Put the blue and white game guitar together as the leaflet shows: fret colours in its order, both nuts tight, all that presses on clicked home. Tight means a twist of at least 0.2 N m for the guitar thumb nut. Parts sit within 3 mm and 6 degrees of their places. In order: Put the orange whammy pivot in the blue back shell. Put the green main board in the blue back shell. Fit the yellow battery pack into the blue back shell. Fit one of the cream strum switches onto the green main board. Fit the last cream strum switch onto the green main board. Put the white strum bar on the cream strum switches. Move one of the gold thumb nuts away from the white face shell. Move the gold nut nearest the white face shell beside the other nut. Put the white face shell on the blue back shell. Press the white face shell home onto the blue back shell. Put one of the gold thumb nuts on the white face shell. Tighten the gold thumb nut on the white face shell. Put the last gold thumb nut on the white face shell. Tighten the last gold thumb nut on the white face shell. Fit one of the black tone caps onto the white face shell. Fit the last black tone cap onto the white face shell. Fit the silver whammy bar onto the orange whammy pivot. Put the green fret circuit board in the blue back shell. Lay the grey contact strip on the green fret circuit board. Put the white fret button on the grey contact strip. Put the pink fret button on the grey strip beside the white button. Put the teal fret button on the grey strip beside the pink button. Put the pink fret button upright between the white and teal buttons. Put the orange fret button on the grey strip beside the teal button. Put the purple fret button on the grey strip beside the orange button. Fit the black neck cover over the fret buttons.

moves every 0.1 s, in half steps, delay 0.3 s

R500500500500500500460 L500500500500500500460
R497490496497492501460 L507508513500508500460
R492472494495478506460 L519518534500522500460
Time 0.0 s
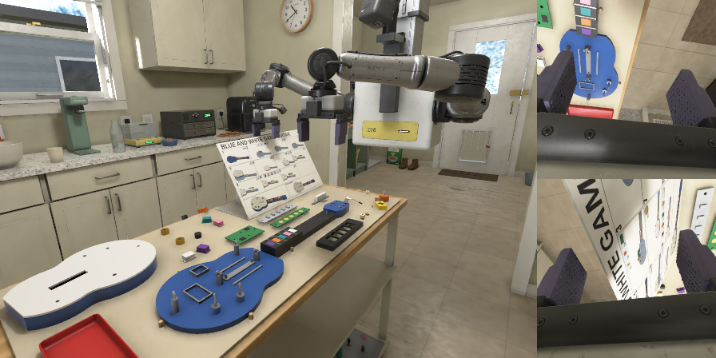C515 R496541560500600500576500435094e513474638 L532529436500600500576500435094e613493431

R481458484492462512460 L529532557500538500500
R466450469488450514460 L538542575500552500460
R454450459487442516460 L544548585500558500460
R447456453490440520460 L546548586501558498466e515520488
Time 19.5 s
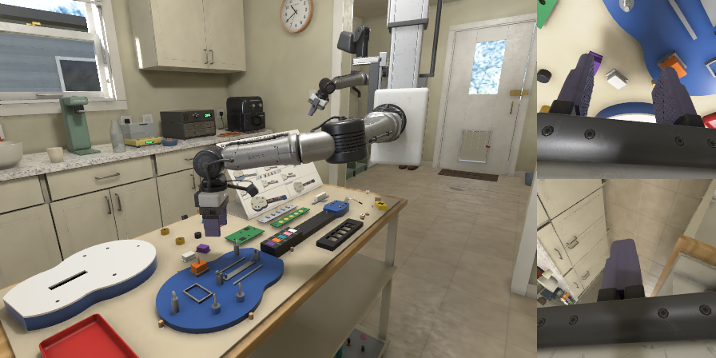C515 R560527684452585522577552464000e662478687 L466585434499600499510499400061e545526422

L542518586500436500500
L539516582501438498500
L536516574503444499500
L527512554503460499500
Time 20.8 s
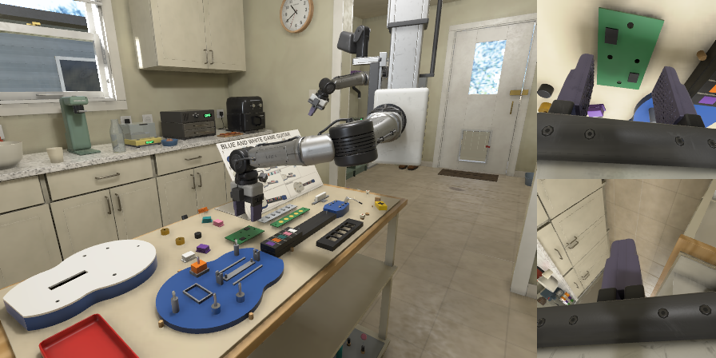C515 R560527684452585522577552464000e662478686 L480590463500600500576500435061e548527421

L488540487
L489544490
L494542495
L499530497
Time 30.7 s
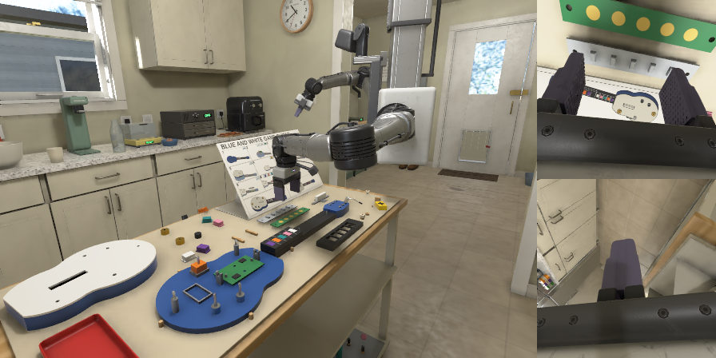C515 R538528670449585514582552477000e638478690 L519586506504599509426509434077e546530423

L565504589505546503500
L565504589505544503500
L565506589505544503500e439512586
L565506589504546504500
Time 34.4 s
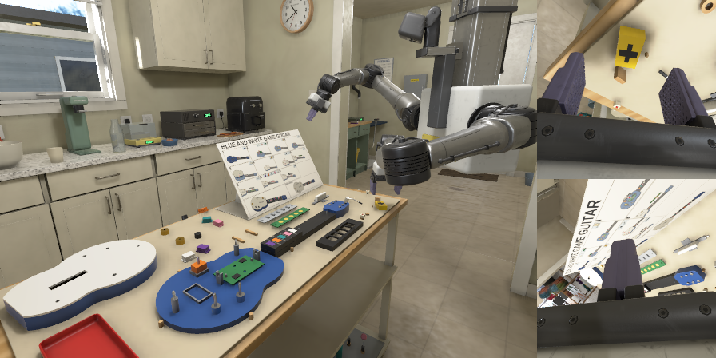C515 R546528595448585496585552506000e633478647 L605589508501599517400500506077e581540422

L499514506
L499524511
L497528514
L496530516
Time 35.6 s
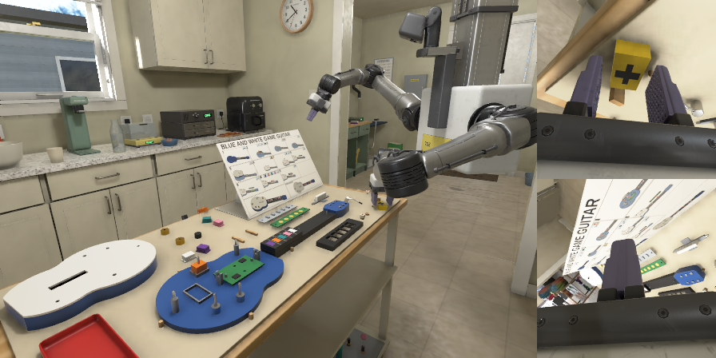C515 R546527595448585496585552506000e634478647 L604602513501598518400500505046e581549426

hold
L500500500500500500460
L500500500500500500460
L500500500500500500460
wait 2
L500500500500500500462
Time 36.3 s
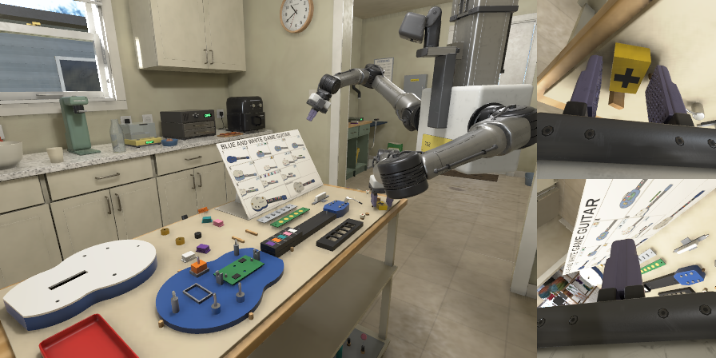C515 R546527595448585496585552506000e634478647 L604602513501598517400500505046e581549426

hold
hold
L500498500
L500492500
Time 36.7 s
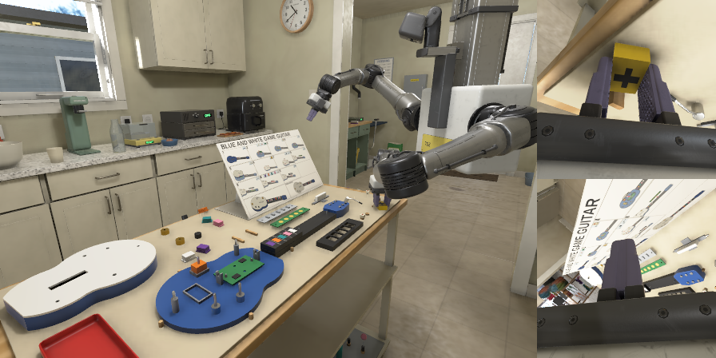C515 R546527595448585496585552506000e634478647 L604602513501598517400500505029e581549426

L497482501
L490468506500502500500
L478458516500506500500
L454470533500508500500
L441490551500508500500
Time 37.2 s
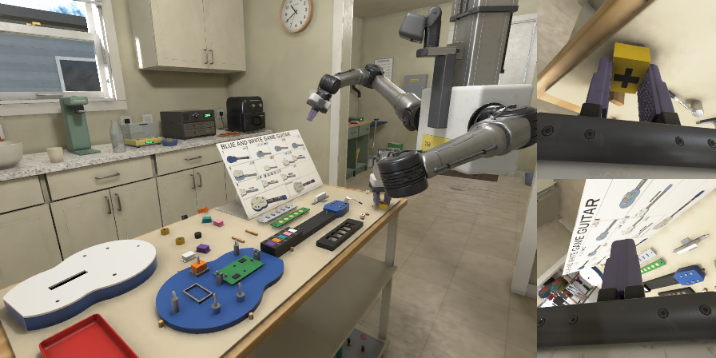C515 R546527595448585496585552506000e634478647 L603598513501598518400500506029e581547427

L455502571500508500500
R500500500 L483508583500508500500
L507512584502508501500
L521510573502508501500
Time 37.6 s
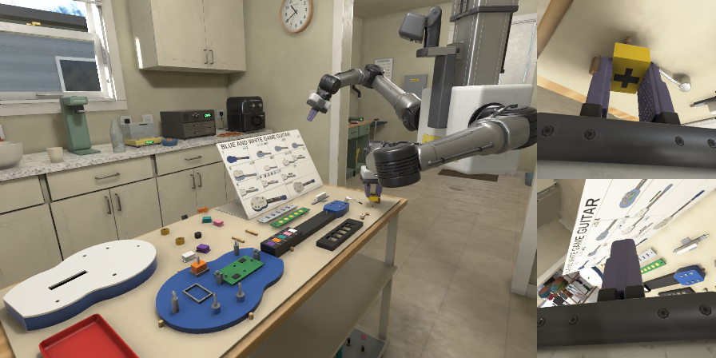C515 R546527595448585496585552506000e634478647 L593595524503599517401501512029e578544436

L521508551501506503500
L514504530499504502500
L507502513
hold
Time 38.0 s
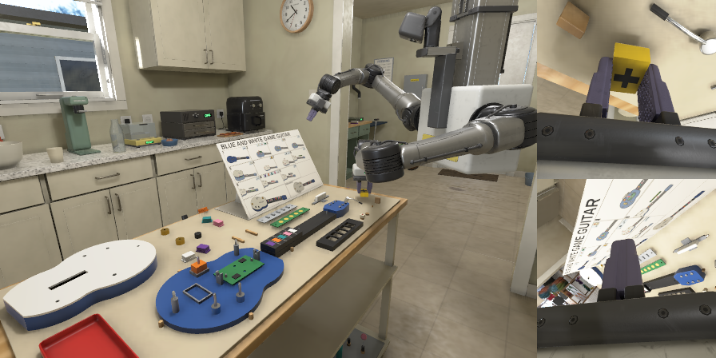C515 R546527595448585496585552506000e633478647 L596597539503598517401500517029e576546452

hold
hold
L500508500503500499500
L500518500e502506496
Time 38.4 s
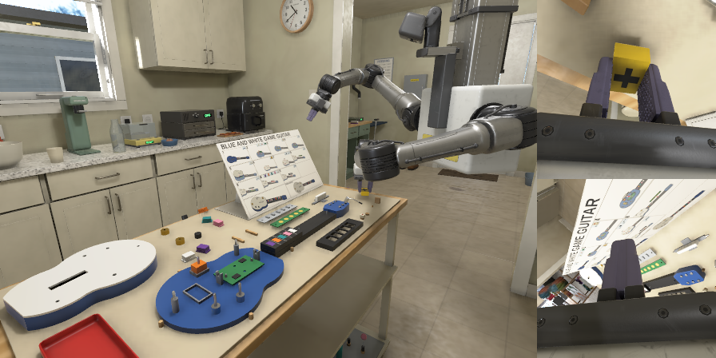C515 R546527595448585496585552506000e633478647 L597597541503599517402500518029e577546454

L499520497
L498516499
L500514500
L500508500
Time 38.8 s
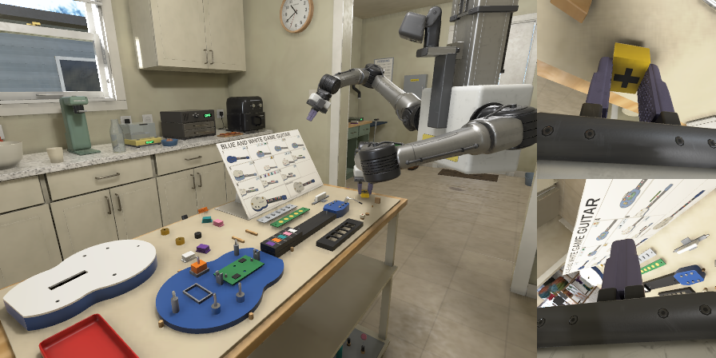C515 R546527595448585496585552506000e633478647 L597600541503598518402500518029e577547453

L500504500
hold
hold
L500502500500500500534
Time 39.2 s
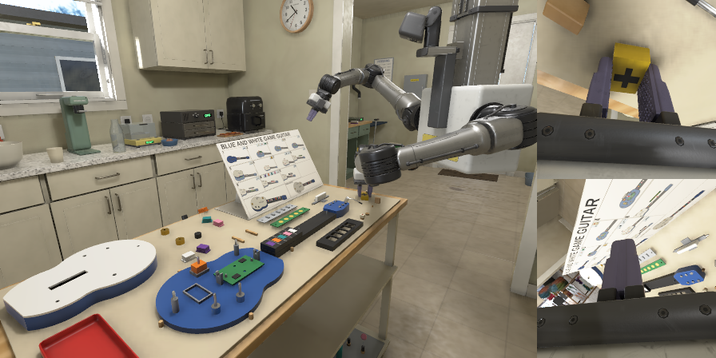C515 R546527595448585496585552506000e633478647 L597602541503598518402500518029e577549453

hold
hold
hold
L500500500
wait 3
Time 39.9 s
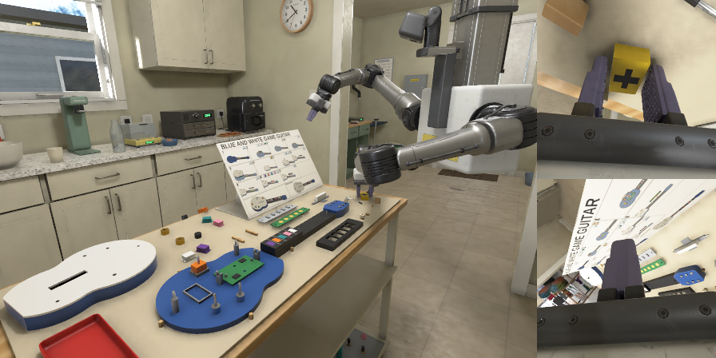C515 R546528595448585496585552506000e633478647 L597602541503598518402500518047e577549453

L500496500
L500486500
L500480500500514504500
L498482499498536513500
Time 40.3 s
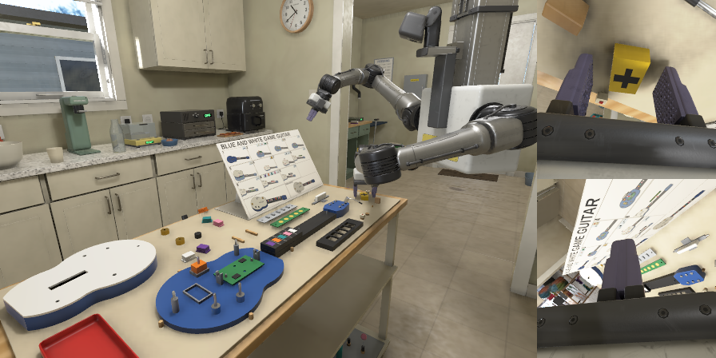C515 R546527595448585496585552506000e633478647 L597602541503598518402500518063e577548453

L497484501495552520500
L496486500492560521500
L496486500492562521500
L496486500492562521500
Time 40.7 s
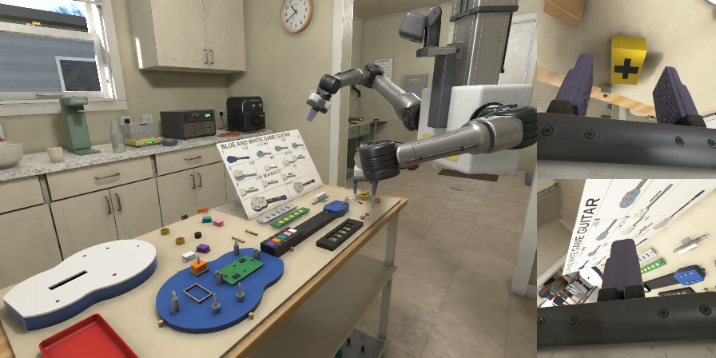C515 R546527595448585496585552506000e633478647 L597598541499599516409492540063e576543455

L496484500490562520500
L495484502486562518500
L495486502486562518500
L495486502486562518500
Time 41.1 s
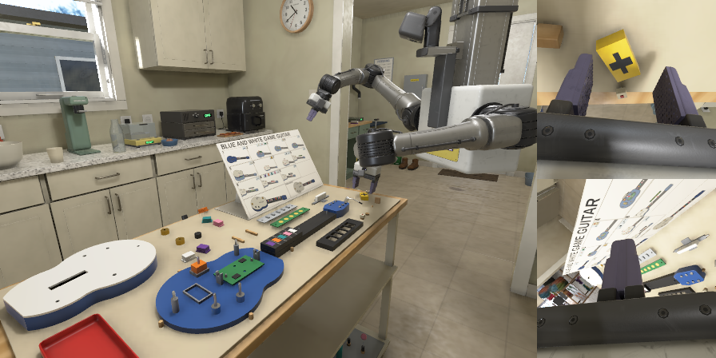C515 R546527595448585496585552506000e633478647 L596595541490599512440484578063e575534459

L496486500484560519500
L496486500480560517500
L495486502482554513500e504456522
L495488502486544511500e505464521
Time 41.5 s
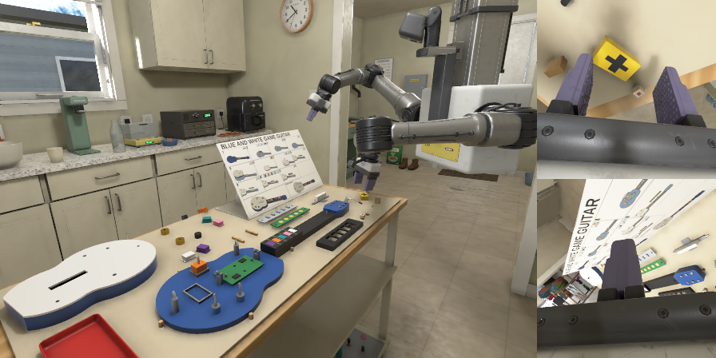C515 R546527595448585496585552506000e633478647 L595592541482598508478488597063e575526464

L498492499492528507500
L500496500496512503500
L500502500
hold
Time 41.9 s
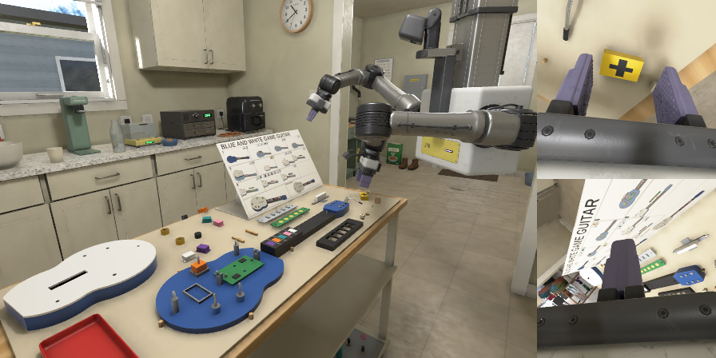C515 R546527595448585496585552506000e634478647 L594589541475597505516499599063e576518467

hold
L504510500500498500505
L510524498
L514540498
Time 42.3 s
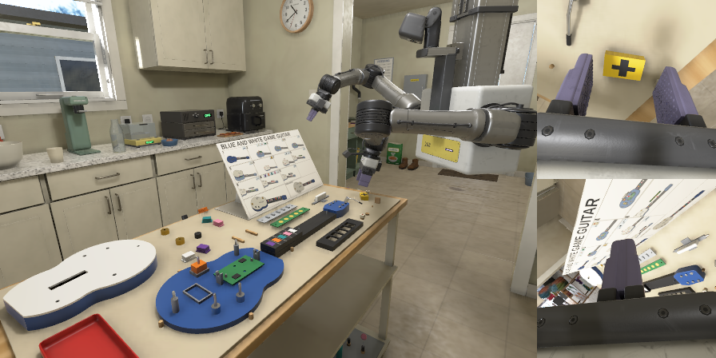C515 R546527595448585496585552506000e634478647 L594589541475597504518500598063e576518468

L513548497
L505544498
L497534501
L496522500
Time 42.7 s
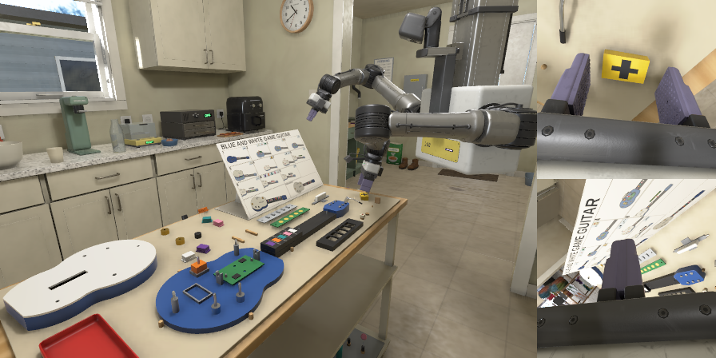C515 R546527595448585496585552506000e634478647 L596598541475597504518501598068e576523470

L497512501
L497506501
hold
hold
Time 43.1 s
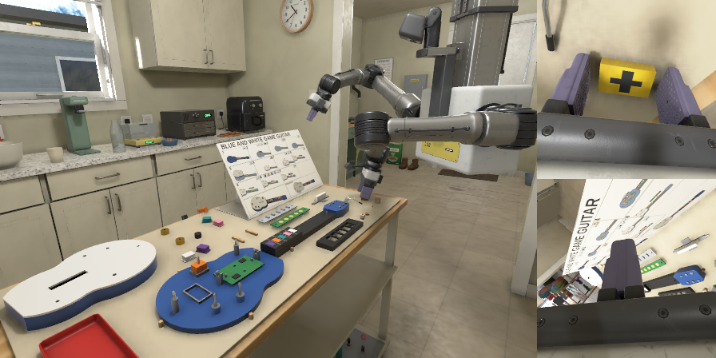C515 R546527595448585496585552506000e634478647 L596602541475597504518500598068e576527470

hold
L500500500502500501460
L500500500502500501460
L501500498500500500460
L500500500500500500460
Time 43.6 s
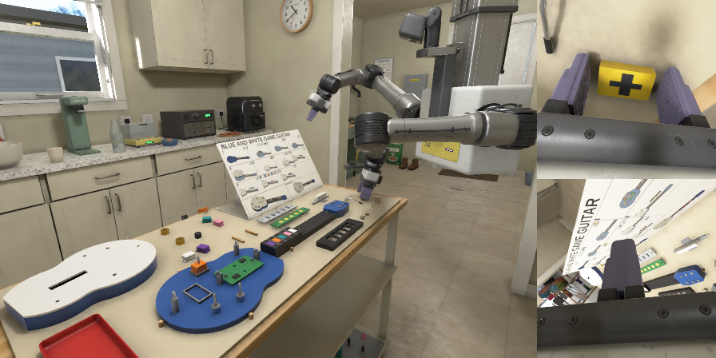C515 R546527595448585496585552506000e634478647 L595603541474596505518500598067e576527470

L500500500500500500460
L500500500500500500490
L500494500500500500490
L500482500500500500490
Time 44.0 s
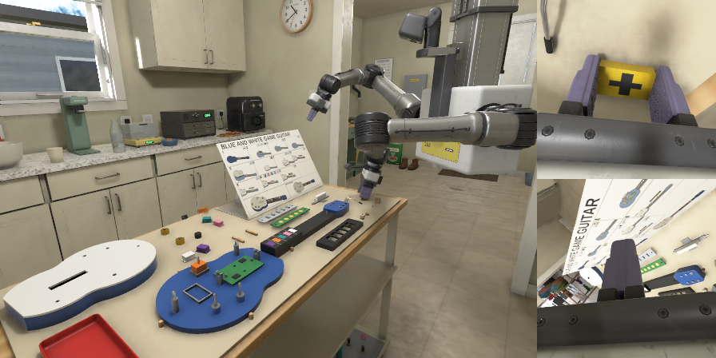C515 R546527595448585496585552506000e634478647 L595603541474596505518500598051e576527470

L499464493501496498500
L495444479501490498500
L489438454499484497500
L483450427500482496500
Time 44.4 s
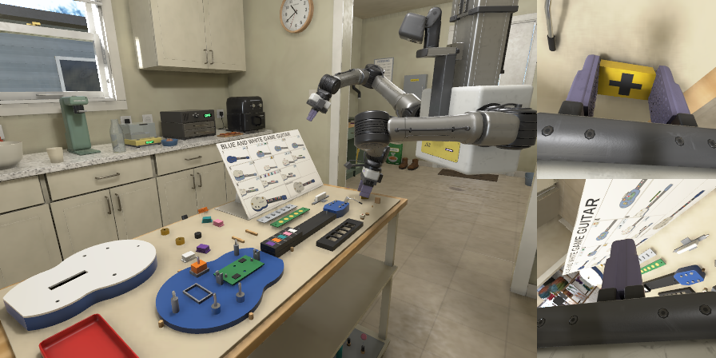C515 R546527595448585496585552506000e634478647 L595597540475597505515499599051e575525469

L479470409502482496500
L476486401501482498500
L475496398499480497500
L477498399499480497500
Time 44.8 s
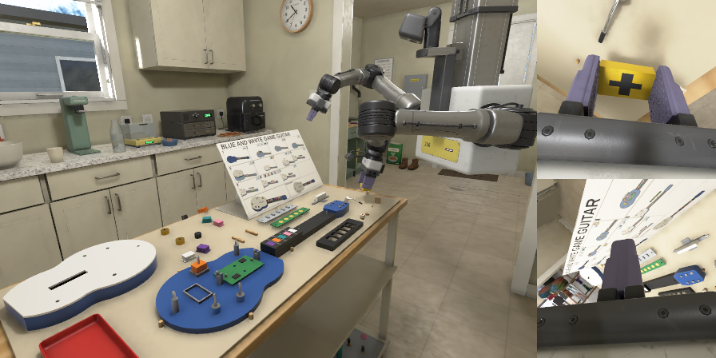C515 R546527595448585496585552506000e634479647 L591588523476597502502498600051e575517453

L478498397499482497500e524486395
L476498396499482497500
L475500398499482497500
L477500399501480498500
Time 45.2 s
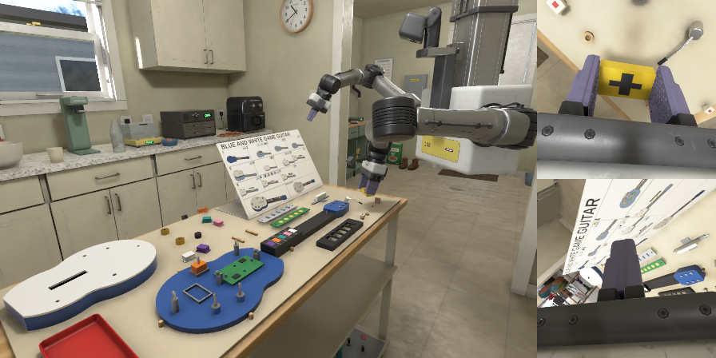C515 R546527595448585496585552506000e634478647 L587587503478598500489498599051e578515429

L480498398501480498500
L481498396499482497500
L484498395499482497500
L488498395498480499500e572494415
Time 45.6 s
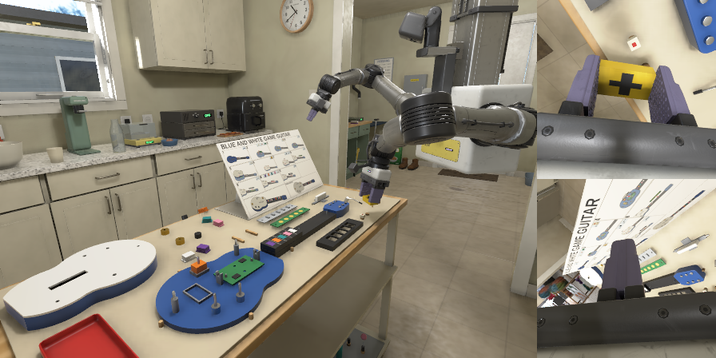C515 R546527595448585496585552506000e634478647 L581587478480598497473498596051e588514405

L494498396498480499500e576494420
L501498397498482499500e583498421
L506498395498482499500
L509498394498480499500
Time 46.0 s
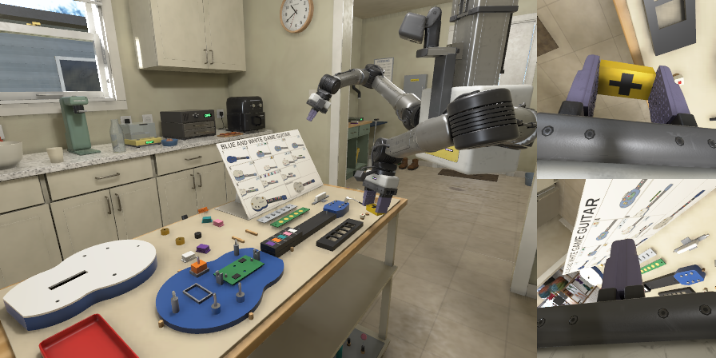C515 R546527595448585496585552506000e634479647 L579586455482598494460499592051e604513386

L509498394500480500500
L510498395500480500500
L510498395498480499500
L510498395498482499500
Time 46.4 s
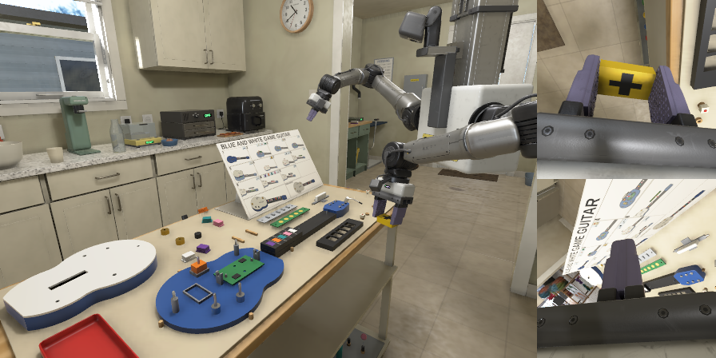C515 R546527595448585496585552506000e633478647 L581586432484598491447499585051e625516370

L510498395498482499500
L510498395498480499500
L509498399498480499500
L508498401497482501500
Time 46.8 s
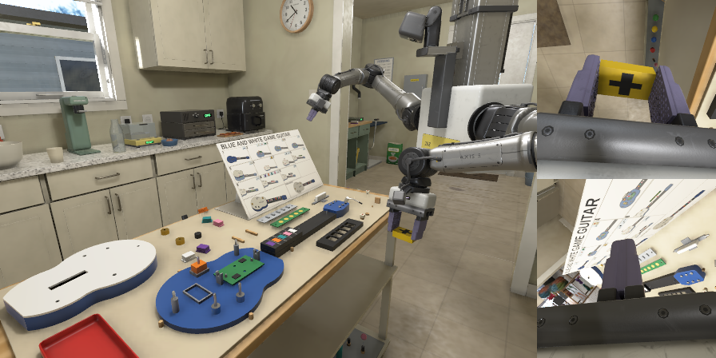C515 R546527595448585496585552506000e633478647 L583586409486598488435500576051e647521362

L506496418497486501500
L506498445497490501500
L502500470
L501500489500498500500
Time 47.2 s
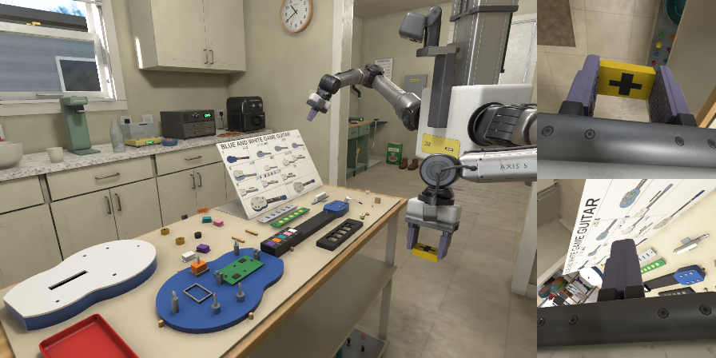C515 R546528595448585496585552506000e633478647 L585585391487598486427501569051e661525359

hold
hold
hold
hold
